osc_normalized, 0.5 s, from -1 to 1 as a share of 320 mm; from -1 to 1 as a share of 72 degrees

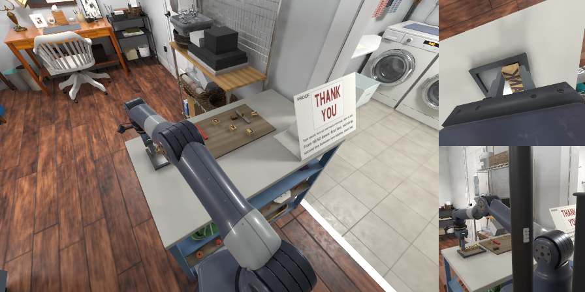R 652 323 46, 0 1 -100, 94 34 1, 35. Base. Head -12 47. Camera 20 138 687, 67 -14 -73, -21 -98 0

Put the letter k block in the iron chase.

[0.003, 0.000, -0.029, 0.000, 0.000, 0.000, 0.97, 0.000, 0.000, 0.000, 0.000, 0.000]
